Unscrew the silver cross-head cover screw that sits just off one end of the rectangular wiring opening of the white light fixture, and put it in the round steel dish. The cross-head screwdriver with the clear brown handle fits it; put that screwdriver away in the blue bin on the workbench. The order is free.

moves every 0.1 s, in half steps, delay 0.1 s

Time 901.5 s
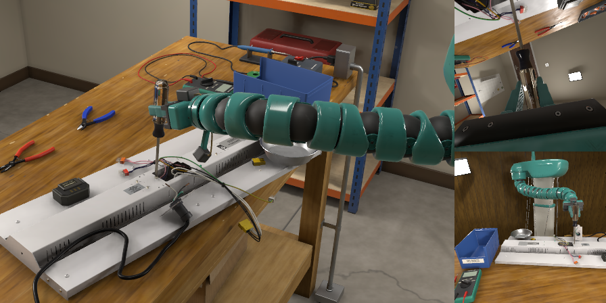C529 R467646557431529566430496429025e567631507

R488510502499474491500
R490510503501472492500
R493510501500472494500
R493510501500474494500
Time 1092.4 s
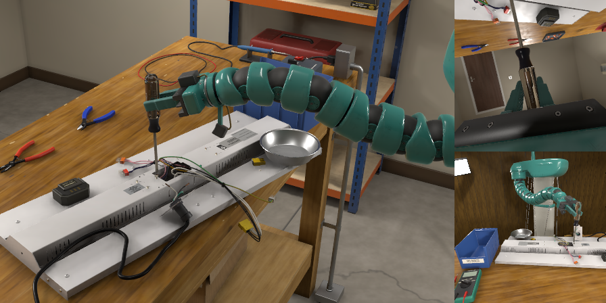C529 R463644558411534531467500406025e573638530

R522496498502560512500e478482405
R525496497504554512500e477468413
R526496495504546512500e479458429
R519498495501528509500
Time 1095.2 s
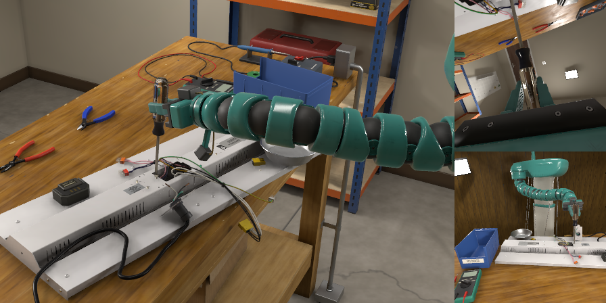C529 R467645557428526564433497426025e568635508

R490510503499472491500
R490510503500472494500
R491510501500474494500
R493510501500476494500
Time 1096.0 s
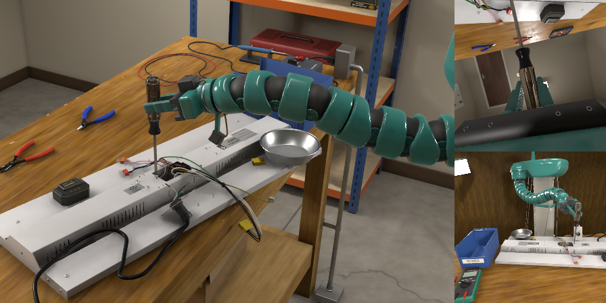C529 R464645557412532535463499407025e573638527

R500510500501480498500
R501510498501482498500
R500510500501482498500
R501510498501482496500
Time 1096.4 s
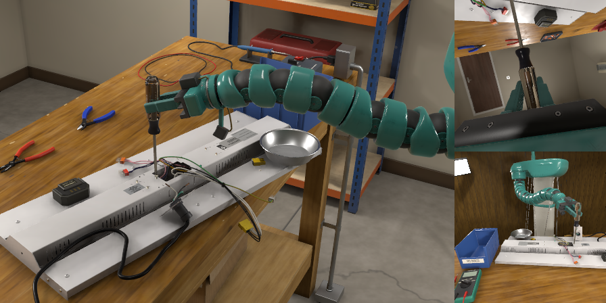C529 R463645558408533523476499403025e576637534

R501510498501482496500
R501508496501482496500
R503510497501482498500
R506510496503482499500e512470539
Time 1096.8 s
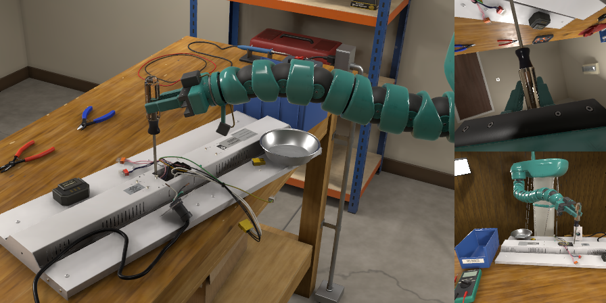C529 R463645557406532511488499401025e578633543

R505510498503482497500
R504510500501482496500
R505510498501482496500
R507510494503480499500
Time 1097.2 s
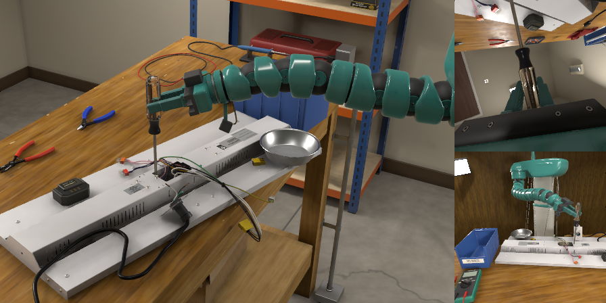C529 R464645557405530499501499400025e580630549

R507510494504480500500
R509510495504480501500
R509510493506478502500
R512510492506474502500
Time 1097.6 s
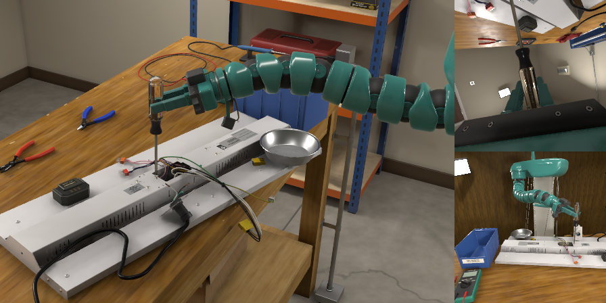C529 R465645556405528486515500401025e580634553

R512510492505474504500
R512512492505478504500
R509510493506482502500
R506510496
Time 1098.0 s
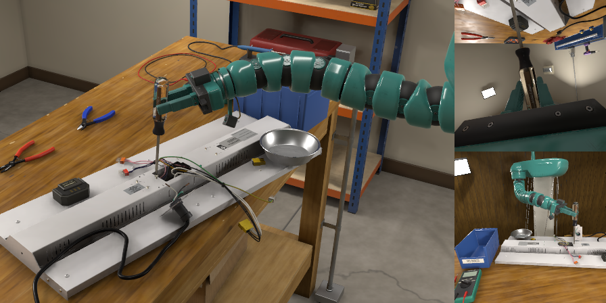C529 R467645555407524471531503405025e580633558

R501510496503496497500
hold
hold
R504506500
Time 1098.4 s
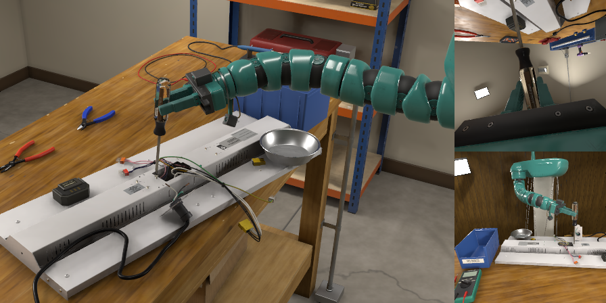C529 R468645555409523467535505407025e580632559

R508504501
R507496503
R502490501502502494500
R489488500499516491500
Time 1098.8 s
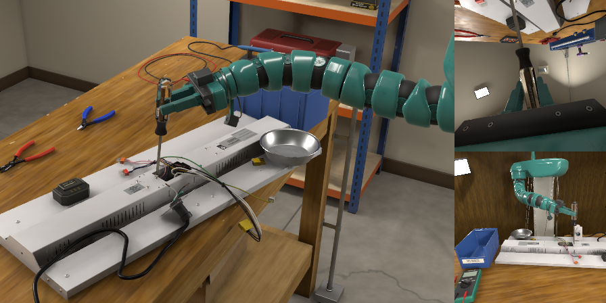C529 R469645555409523466535505407025e580633560

R479490498497532490500
R479494498497542490500
R484498502497546492500
R489496506496548494500
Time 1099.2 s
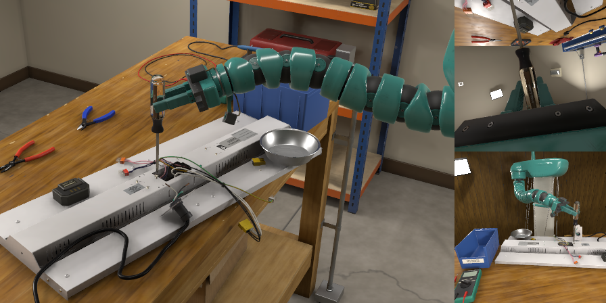C529 R465644556406530484518502402025e579634552

R491498505498550495500
R498498506501556498500
R503500503502560501500e475510395
R509498499501560503500
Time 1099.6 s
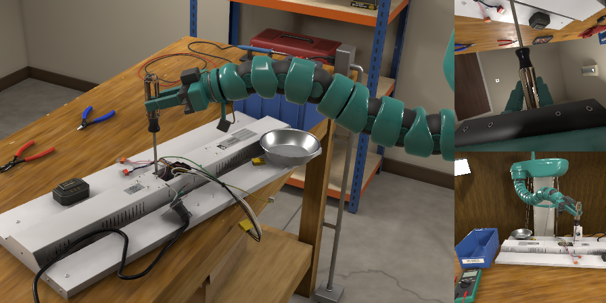C529 R463644557407534517482500402025e575638534

R515496500501560507500e479490403
R520496497503560510500
R524496499503554514500
R526494495501546513500
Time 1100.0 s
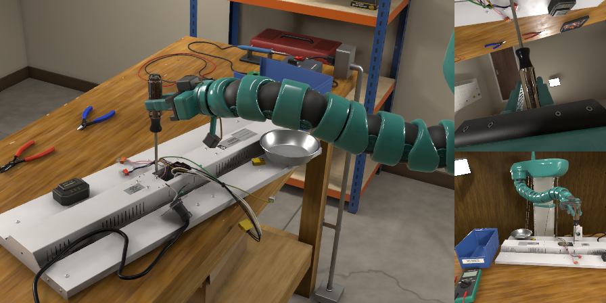C529 R465644558421530554444499417025e570636514

R521498496501530509500
hold
R506500500
hold
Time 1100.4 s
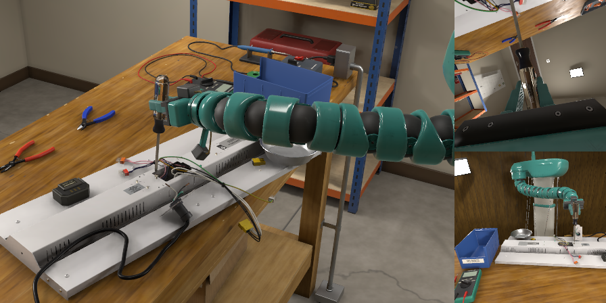C529 R468644557433525570427496432025e567630504

hold
R503498499
hold
R503500499
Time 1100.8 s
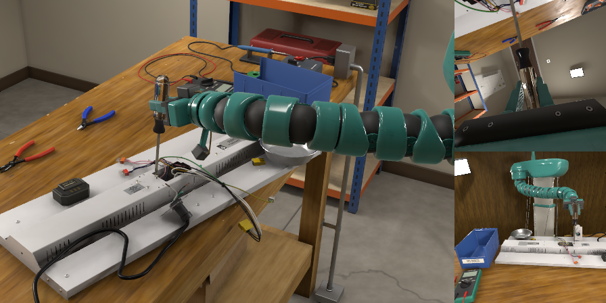C529 R468644557433525570427496432025e567630504

R503502497
R503508497
R503512499
R500510500500496500500
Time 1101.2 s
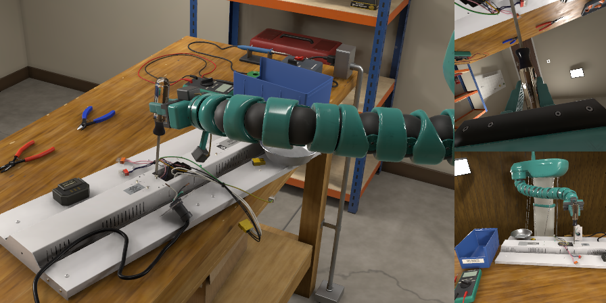C529 R468645557433525570427496432025e567630504

R496510500500490496500
R491510501499482493500
R488510502499476491500
R489510500499472491500
